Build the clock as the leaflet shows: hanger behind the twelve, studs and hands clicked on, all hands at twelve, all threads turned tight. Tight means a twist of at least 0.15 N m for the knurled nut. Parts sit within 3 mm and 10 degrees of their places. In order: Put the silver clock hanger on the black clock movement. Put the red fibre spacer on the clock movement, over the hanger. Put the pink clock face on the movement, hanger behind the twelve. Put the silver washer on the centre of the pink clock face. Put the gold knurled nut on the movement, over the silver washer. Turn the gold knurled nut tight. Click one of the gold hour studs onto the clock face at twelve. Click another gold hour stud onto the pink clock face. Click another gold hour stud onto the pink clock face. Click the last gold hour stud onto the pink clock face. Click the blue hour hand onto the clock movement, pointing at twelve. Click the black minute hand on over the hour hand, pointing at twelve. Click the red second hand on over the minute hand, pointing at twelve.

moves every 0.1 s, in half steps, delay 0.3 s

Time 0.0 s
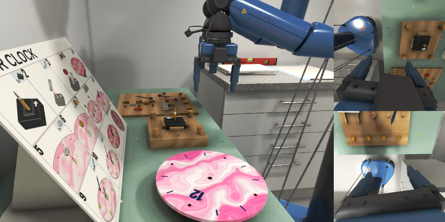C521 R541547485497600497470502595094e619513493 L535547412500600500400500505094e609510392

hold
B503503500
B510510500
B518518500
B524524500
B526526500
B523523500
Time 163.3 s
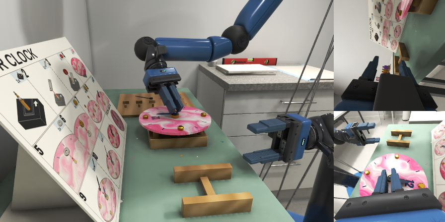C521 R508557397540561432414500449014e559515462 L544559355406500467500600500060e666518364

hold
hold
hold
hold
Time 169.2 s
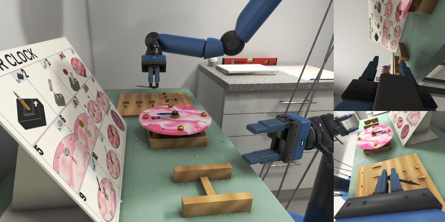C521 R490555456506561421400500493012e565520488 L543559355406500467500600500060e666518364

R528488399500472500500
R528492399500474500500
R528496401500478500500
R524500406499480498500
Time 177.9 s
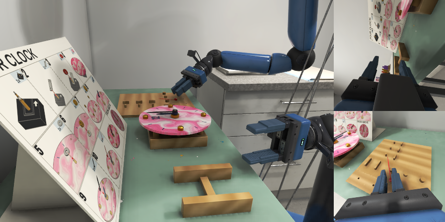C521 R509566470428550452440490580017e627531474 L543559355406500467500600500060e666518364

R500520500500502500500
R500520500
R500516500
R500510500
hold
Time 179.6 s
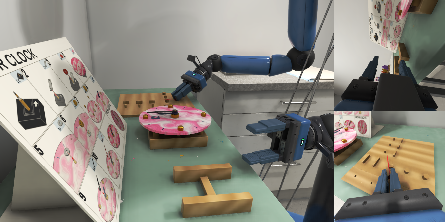C521 R509571470428550453441490580011e627531474 L543559355406500467500600500060e666518364

R501460474547460521500
R501464467556450524500
R502470464559446527500
R500476466558444530500
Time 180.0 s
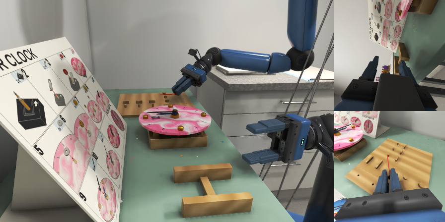C521 R509564468431553452432474569011e627531475 L543559355406500467500600500060e666518364

R500482466557444528500
R503486466557444528500
R503486466555442529500
R501488467554440530500
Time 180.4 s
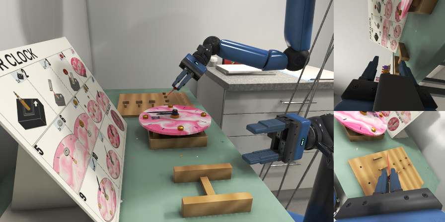C521 R509558460439561450424438517011e624532477 L543559355406500467500600500060e666518364

R499492468554440530500
R501492470553440529500
R501492470553438529500
R501492470551438530500
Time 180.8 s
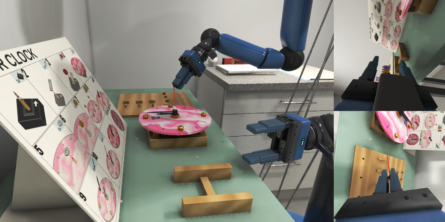C521 R509555453445569453446428456011e620532479 L543559355406500467500600500060e666518364

R501494470551438530500
R499494471551438530500
R499494471550436528500
R500494473550436528500
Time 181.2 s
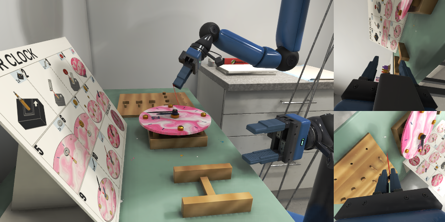C521 R510554446450575457493447415011e615533480 L543559355406500467500600500060e666518364

R500496473550436528500
R499494471550436528500
R499496471549436527500
R499496471549436527500
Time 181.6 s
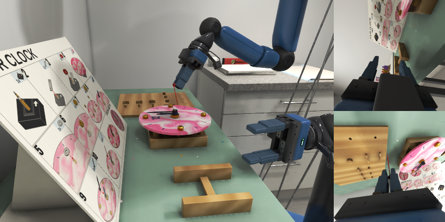C521 R510553440452579462539481410011e611533479 L543559355406500467500600500060e666518364

R498496470550434525500
R498496470550434525500
R496496471550436525500
R498496470550436525500
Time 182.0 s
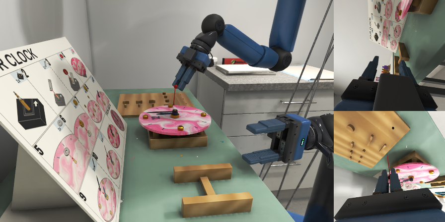C521 R509552433451582470580528447011e608533478 L543559355406500467500600500060e666518364

R498496470552436524500
R497496468552436524500
R497496465552436524500
R497498465552438524500
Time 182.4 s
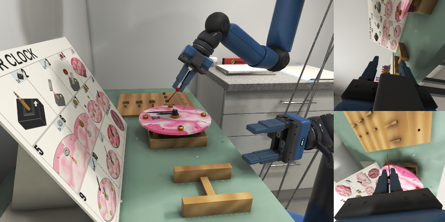C521 R509551426448582477584555506011e604533476 L543559355406500467500600500060e666518364

R496498464554438523500
R495496459556438524500
R496498456556440524500
R496500454554442520500
